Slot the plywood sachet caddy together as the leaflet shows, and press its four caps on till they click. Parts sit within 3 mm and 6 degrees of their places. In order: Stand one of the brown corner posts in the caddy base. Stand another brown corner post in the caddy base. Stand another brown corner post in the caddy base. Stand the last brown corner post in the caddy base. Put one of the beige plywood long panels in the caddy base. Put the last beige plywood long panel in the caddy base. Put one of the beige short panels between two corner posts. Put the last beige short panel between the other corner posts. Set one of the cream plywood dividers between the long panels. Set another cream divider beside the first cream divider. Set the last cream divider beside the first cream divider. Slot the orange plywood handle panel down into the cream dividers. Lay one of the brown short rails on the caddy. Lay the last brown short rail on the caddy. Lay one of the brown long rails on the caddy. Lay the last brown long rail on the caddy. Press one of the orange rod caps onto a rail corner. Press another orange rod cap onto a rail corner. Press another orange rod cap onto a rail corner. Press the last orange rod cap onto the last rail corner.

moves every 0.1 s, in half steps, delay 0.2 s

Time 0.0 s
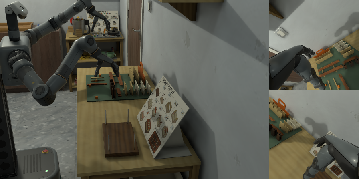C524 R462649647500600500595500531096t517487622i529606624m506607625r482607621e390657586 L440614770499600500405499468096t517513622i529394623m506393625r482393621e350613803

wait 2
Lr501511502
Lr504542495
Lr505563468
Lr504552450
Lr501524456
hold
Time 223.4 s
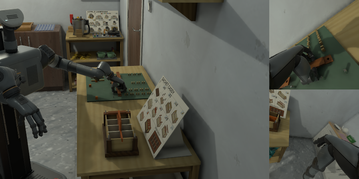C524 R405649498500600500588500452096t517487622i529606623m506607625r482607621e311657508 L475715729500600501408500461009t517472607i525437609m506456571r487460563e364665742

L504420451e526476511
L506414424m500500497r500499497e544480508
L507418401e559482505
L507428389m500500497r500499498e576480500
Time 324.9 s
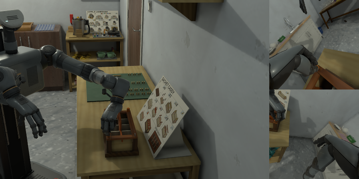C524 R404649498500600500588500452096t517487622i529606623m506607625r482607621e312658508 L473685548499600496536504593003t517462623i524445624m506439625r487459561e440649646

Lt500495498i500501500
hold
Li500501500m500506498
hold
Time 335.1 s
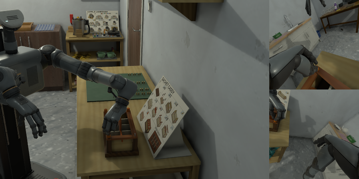C524 R405649498500600500588500452096t517487622i529606623m506607625r482607621e312658508 L474684549482598502536505593013t517467623i525438624m506437624r487460564e436643636

L499502497498500493500
L499508497498500487500m500499500
L499510497498500480500
L499512497499500478500
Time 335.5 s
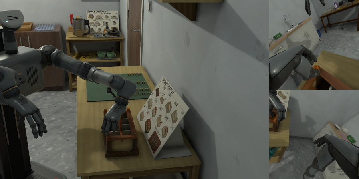C524 R405649498500600500588500452096t517487622i529606623m506607625r482607621e312657508 L474685549487599501536504593025t517474623i525432625m506433625r487460566e437645639

L497510497497500482500
L496506499499500489500e506506519
hold
hold
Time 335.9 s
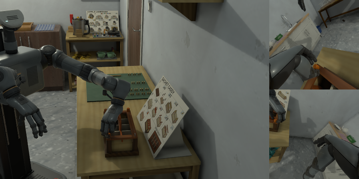C524 R405649498500600500588500452096t517487622i529606623m506607625r482607621e312658508 L474687548500600500536500593026t517474623i525432625m506432625r487460566e439649644

hold
L500500500t500498500i500503500m500503500
Lt500495500i499505500m500505500
Li499506500m500505500
Lt500496500i499506500m500505500
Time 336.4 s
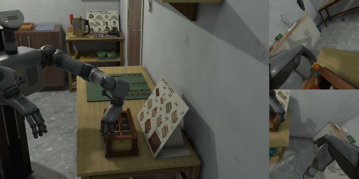C524 R405649498500600500588500452096t517487622i529606623m506607625r482607621e312658508 L474687548500600500536500593022t517473623i525435625m506435625r487460566e439648644

Lt500497500i499506500m500505500
Lt500496500i499506500m500505500
Lt500501500m500505500
Lt501493498i500505498m500503498
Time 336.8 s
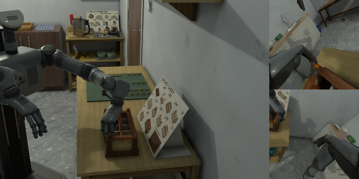C524 R405649498500600500588500452096t517487622i529606623m506607625r482607621e312658508 L474687548500600500536500593012t517469624i525441625m506440625r487460566e439648644

Lt503477492i499511495m500509495r500499498
Lt505463483i499518492m500515491r500500497
Lt506461480i498520491m500517491
Lt505462480m500518490r500500497
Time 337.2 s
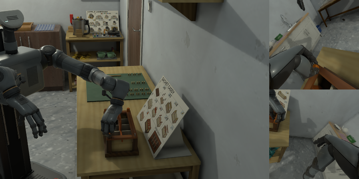C524 R405649498500600500588500452096t517487622i529606623m506607625r482607621e312658508 L474687548500600500536500593008t517467623i524443624m506442624r487459565e439648644

Lt505463481m500519490r500500497
Li498521490m500519489r500500497
Lr500500497
Lt505469485i499518492m500517491
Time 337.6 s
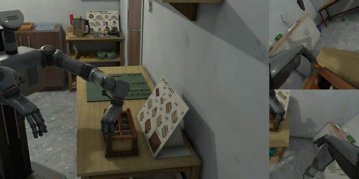C524 R405649498500600500588500452096t517487622i529606623m506607625r482607621e312658508 L474687549500600500536500593007t516466623i524443625m506442624r487460561e439648644

L501502498t504474489i499515494m500514493r500499497
L503506499
L502512501t504472488i499516493m500515492
L500522500t504468485i499518492m500517491r500499499
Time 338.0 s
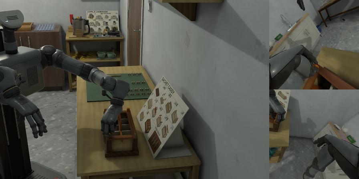C524 R404649498500600500588500452096t517487622i529606623m506607625r482607621e312658508 L474687549500600500536500593007t517466623i524443625m506442624r487459558e439648644

L503532499t505465483i498520491m500518490
L503540499t505463481i498521491m500519490r500499499
L503544499i498520490
L504548499
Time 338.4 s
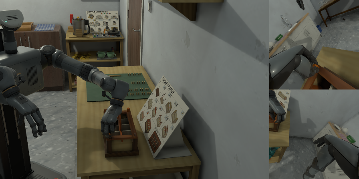C524 R404649498501600500588499452096t517487622i529606623m506607625r482607621e312658508 L474688548501600499536501593007t517466623i524444624m506442624r487458557e439649644

L504548499
L504544501
L504534499
L504520501
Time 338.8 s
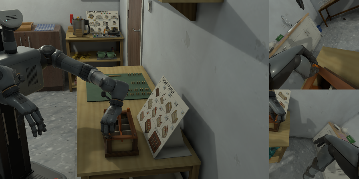C524 R404649499501600500588499452096t517487622i529606623m506607625r482607621e312658508 L473688548501600498536501593007t517467623i524445623m506443623r486458556e439650644

L504508501
L504500499
L504498499
L503498499
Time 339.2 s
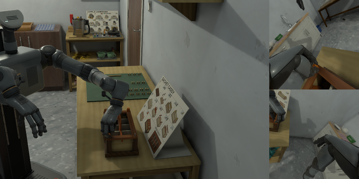C524 R404649498500600500588500452096t517487622i529606623m506607625r482607621e312658508 L473688548500600500537500593007t516467623i524445624m506442624r486458556e439649644

hold
hold
L503498499
L503496499
L503494499
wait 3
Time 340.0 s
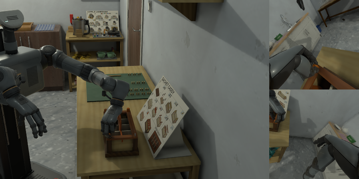C524 R405649498500600500588500452096t517487622i529606623m506607625r482607621e312658508 L474688548500600500536500593007t516467623i524445624m506442624r486458556e439649644

L499494502
Lt505468485i499516493m500516491r500499500
Lt504473489i499514495m500514493
hold
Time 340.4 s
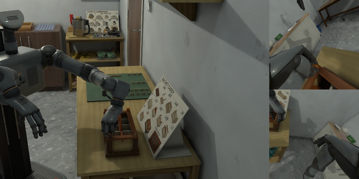C524 R405649498500600500588500452096t517487622i529606623m506607625r482607621e312658508 L474688548500600500536500593007t516467623i524444625m506442624r486457556e439649644

Li499515494
hold
L497494501
L497492503
hold
L499492502t504471488i499515493m500514492
Lt505468485i499517492m500516491
Lt506464482i498519490m500518489
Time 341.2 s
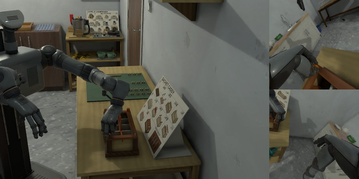C524 R405649498500600500588500452096t517487622i529606623m506607625r482607621e312658508 L474687548500600500536500593007t516467623i524444624m506442624r486457556e439649644

Lt505468485i499517492m500516491
Lt502483494i499508497m500508496
L499498502t500500501i500500501m500500501
Lt500501500i500499500m500499500
Lt500501500i500499500m500499500
Lt500501499i500499499m500498499
L499498502t500502499i500498499m500498499
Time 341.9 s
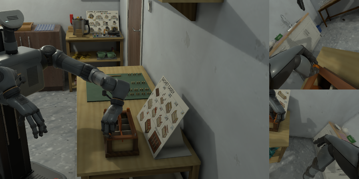C524 R405649498500600500588500452096t517487622i529606623m506607625r482607621e312658508 L474687548500600500536500593011t516469624i524442625m506440625r486457556e439649644

Lt500507500i501490499m500492499r500502504
L499498502t501505500i501489499m500492499r500503506
L498498499i501493500m500495500r500503507
Lr500501506
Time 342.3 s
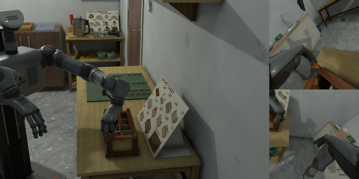C524 R405649498500600500588500452096t517487622i529606623m506607625r482607621e312658508 L474687549500600500536500593024t516474623i525434624m506433624r487459560e439649644

L500500500m500501501r500500504
hold
Lr500500501
Lr500500501
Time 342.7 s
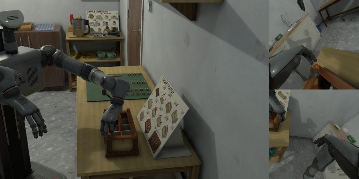C524 R405649498500600500588500452096t517487622i529606623m506607625r482607621e312658508 L474686549500600500536500593026t517475623i525432624m506432625r487460566e439649644

Lt500499501
hold
hold
L500504500
L501504498
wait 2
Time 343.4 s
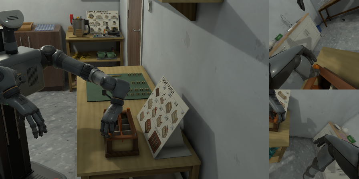C524 R405649498500600500588500452096t517487622i529606623m506607625r482607621e312658508 L474687548500600500536500593025t517474624i525432624m506432625r487460567e439649644

hold
Lt500494500i500503501m500505500
hold
Lt500494500i500504500m500505500
Lt500494500i499507500m500505500
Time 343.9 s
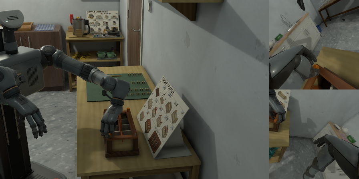C524 R405649498500600500588500452096t517487622i529606623m506607625r482607621e312658508 L474687548500600500536500593019t517470624i525434625m506436625r487460567e439649644

Lt500499500m500505500
Lt500500499i499506500m500506500
Li499507499m500501499
Li499507499
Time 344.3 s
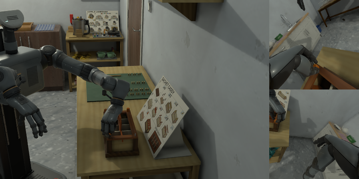C524 R405649498500600500588500452096t517487622i529606623m506607625r482607621e312658508 L474687548500600500536500593012t517469624i525440625m506440625r487460567e439649644

Lt500495499i500503499m500503499
Lt502481494i499507497m500510496r500500498
Lt503471488i499512494m500515493r500500497
Lt504469487i499514494m500515492
Lt503471488r500500497
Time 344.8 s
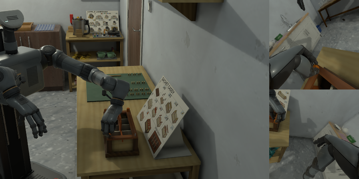C524 R405649498500600500588500452096t517487622i529606623m506607625r482607621e312658508 L474687548500600500537500593008t517468623i524444624m506442625r487460566e439649644

Lm500516492r500500497
hold
Lr500500497
hold
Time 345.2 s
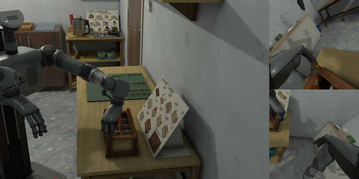C524 R404649498500600500588500452096t517487622i529606623m506607625r482607621e312658508 L474687548500600500536500593007t517466623i524444624m506442625r487460562e439649644

L500502500
Lr500499498
L500504500t504471487i499514494m500517491r500499498
L500506500t505467484i499516492m500519490
L500510500t505464482i499518492m500520489r500499499
L500516500t505462480i498519491m500521488r500499499
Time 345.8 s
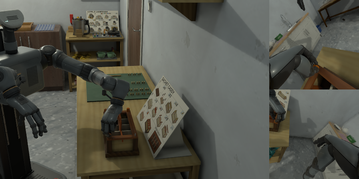C524 R404649498500600500588500452096t517487622i529606623m506607625r482607621e312658508 L474687548500600500536500593006t517466623i524445624m506442625r487459558e439649644

L500524500r500499499
L500532500r500499499
L501536498
hold
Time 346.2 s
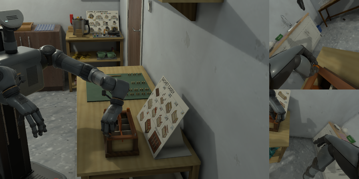C524 R404649498500600500588500452096t517487622i529606623m506607625r482607621e312658508 L474687549501600499536500593006t516466623i524445624m506442625r486457557e439649644

L502534501
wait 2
L502540501
L502548501
L502550501
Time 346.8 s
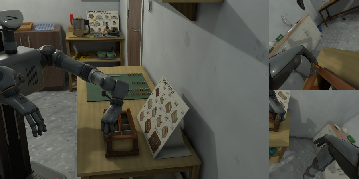C524 R404649498500600500588500452096t517487622i529606623m506607625r482607621e312658508 L474688548501600498536501593006t516467623i524446624m506442624r486457556e439650644

L502552501
hold
L504548501
L504534501
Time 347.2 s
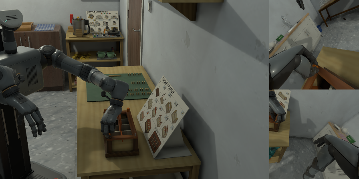C524 R404649498501600500588499452096t517487622i529606623m506607625r482607621e312658508 L473689548501600498536501593006t516468623i524448623m506443623r486457556e439650644

L504522501
L504512499
L504504501
L502498501
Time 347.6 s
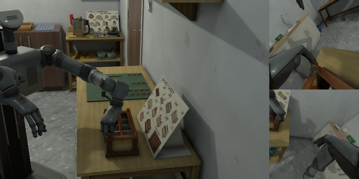C524 R404649498500600500588500452096t517487622i529606623m506607625r482607621e312658508 L473688548500600500536500593006t516467623i524447623m506442624r486457556e439650644

L503496499
L503494499
hold
hold
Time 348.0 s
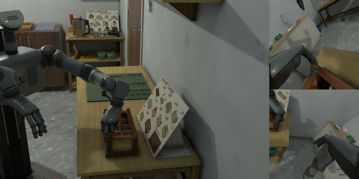C524 R405649498500600500588500452096t517487622i529606623m506607625r482607621e312658508 L474688548500600500536500593006t516467623i524447623m506442624r486457556e439649644

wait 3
L502494501
R500500500
hold
hold
L500496500t504470487i499513494m500516492
L500498500t501489497i500505498m500506498
Lt500501500i500499500m500499500
L500494500t500501500i500499500m500499500
L500476500t500501500i500498500m500498500
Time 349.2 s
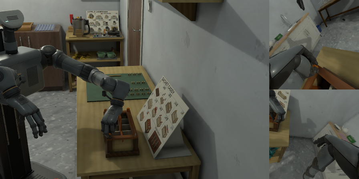C524 R405649498500600500588500452096t517487622i529606623m506607625r482607621e312658508 L474688548500600500536500593009t516468624i524446624m506441625r486457556e439649644

L498456506t500501499m500498499e508478509
L495444534t500504499i501493500m500495499r500501502
L488444568t501509500i501487501m500490500r500501505
L485456602t501507501i501488501r500501505
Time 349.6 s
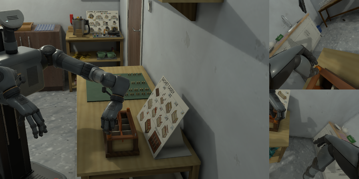C524 R404649497500600500588500452096t517487622i529606623m506607625r482607621e312657508 L473680551500600500536500593014t516470623i524443624m506438624r486457557e441646647

L482472625499500502500i501492501r500501505
L479484632r500501505
L479490634i500498500r500501505e495516631
L477494633
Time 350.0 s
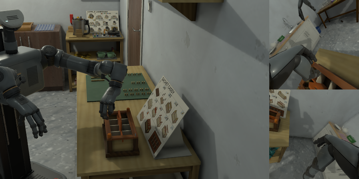C524 R405649498500600500588500452096t517487622i529606623m506607625r482607621e312658508 L470672575501600499536500593031t517477624i526430625m506429625r487459563e444652672

L477498633
L478500636
L478502636
L479504634
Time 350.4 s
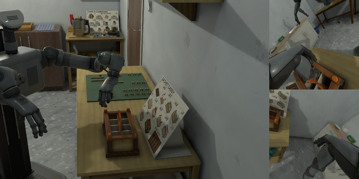C524 R405649498500600500588500452096t517487622i529606623m506607625r482607621e312658508 L465671604501600499536500593032t517477624i526429625m506429625r487459566e439653700

L479504634
L479506634
L479508634502498501500
L478508630502492501500e407510577
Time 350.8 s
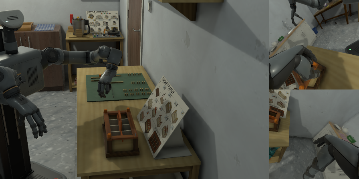C524 R405649498500600500588500452096t517487622i529606623m506607625r482607621e312658508 L460672633501600499536500593032t517477624i526429625m506429625r487459566e424648724

L477508625501486503500e408544556
L481510628501474503500e401556545
L481510633501462503500e384546546
L480510637502452501500e376542537
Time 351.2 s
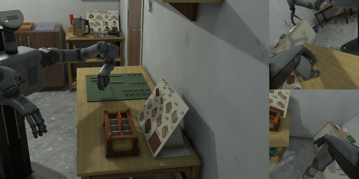C524 R405649498500600500588500452096t517487622i529606623m506607625r482607621e312657508 L456673660501600499526501597032t517477624i526429625m506429625r487459566e403655738

L477510638502446501500e377544520
L478512636502442501500e379542508
L479514632502440501500
L479514628502440501500
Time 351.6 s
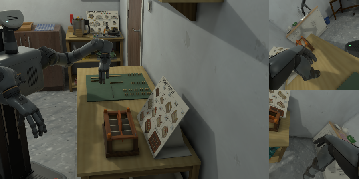C524 R405649498500600500588500452096t517487622i529606623m506607625r482607621e312657508 L451675688501600499488501599032t517477624i526429625m506429625r487459566e376664743

L477512625501440503500
L478514623501440503500
L481514622502440501500e432522477
L481514622502438501500e445520475
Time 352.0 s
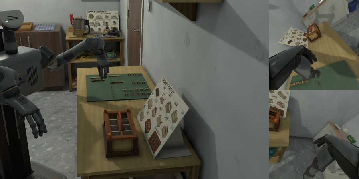C524 R405649498500600500588500452096t517487622i529606623m506607625r482607621e312657508 L447678715501600500446501584032t517477624i526429625m506429625r487459566e357670740

L479516621502438501500
L479518621502440501500
L478518623502440501500
L479518628502440501500
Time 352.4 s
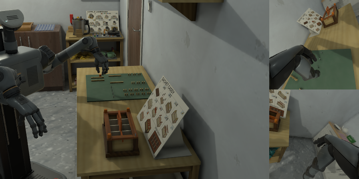C524 R405649498500600500588500452096t517487622i529606623m506607625r482607621e312657508 L442681740501600501415500552032t517477624i526429625m506429625r487459566e346673735

L477520632502442501500
L477524633502444501500
L477526633503446499500
L477530632503452499500
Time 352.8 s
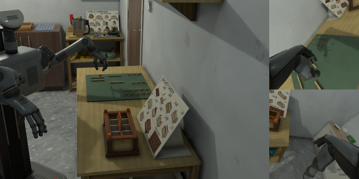C524 R405649498500600500588500452096t517487622i529606623m506607625r482607621e312657508 L438685768500600502401500512032t517477624i526429625m506429625r487459566e343673734

L478534630502460501500
L481538616502474501500
L485542596
L490544562
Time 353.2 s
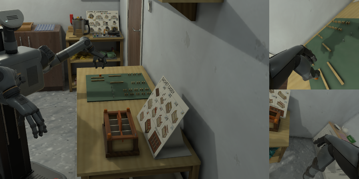C524 R405649498500600500588500452096t517487622i529606623m506607625r482607621e312657508 L434691795500600502401500484032t517477624i526429625m506429625r487459566e346671736

L495540528
L497528508
L497516501
L500508500
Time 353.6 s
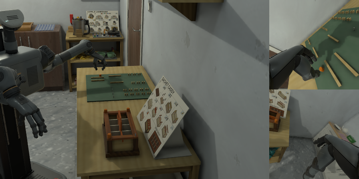C524 R405649498500600500588500452096t517487622i529606623m506607625r482607621e312657508 L432699803500600502401500483032t517477624i526429625m506429625r487459566e349671737

L500504500
L500502500
hold
hold
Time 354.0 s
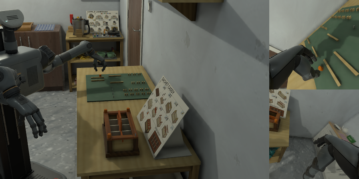C524 R405649498500600500588500452096t517487622i529606623m506607625r482607621e312657508 L432700803500600503401500483032t517477624i526429625m506429625r487459566e349672737

L504520501497500501500
L508538503
L508544503497500501500
L503540499
L500524500
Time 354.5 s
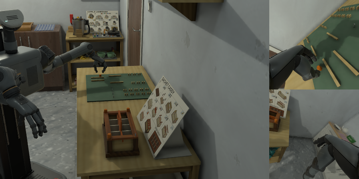C524 R405649498500600500588500452096t517487622i529606623m506607625r482607621e312657508 L433706804499600502401499483032t517477624i526429625m506429625r487459566e351673736

L500510500
hold
hold
hold
